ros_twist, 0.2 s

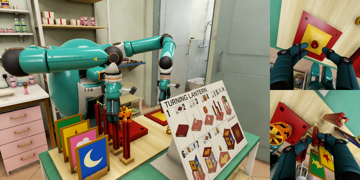R 498 -100 160, 0 0 -100, 69 -72 0, 14, tips 0 -16 145, 12 15 146, -12 16 146. L 414 281 92, 0 0 -100, 37 -93 0, 38, tips 0 28 145, 12 -27 147, -12 -27 146. Base. Camera 1000 -416 459, -74 61 -30, 64 77 -1

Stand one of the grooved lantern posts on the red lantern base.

right_twist: {linear: {x: -0.003, y: 0.008, z: 0.077}, angular: {x: 0.00, y: 0.00, z: 0.24}}
right_gripper: {position: 0.000}
right_thumb: {thumb_x: 0.000, thumb_y: -0.007, thumb_z: 0.006}
right_index: {index_x: 0.000, index_y: 0.000, index_z: 0.000}
right_middle: {middle_x: 0.000, middle_y: 0.000, middle_z: 0.003}
left_twist: {linear: {x: 0.000, y: 0.000, z: 0.000}, angular: {x: 0.00, y: 0.00, z: 0.00}}
left_gripper: {position: 0.038}
left_thumb: {thumb_x: 0.000, thumb_y: 0.000, thumb_z: 0.000}
left_index: {index_x: 0.000, index_y: 0.000, index_z: 0.000}
left_middle: {middle_x: 0.000, middle_y: 0.000, middle_z: 0.000}
cmd_vel: {linear: {x: 0.000, y: 0.000}, angular: {z: 0.00}}
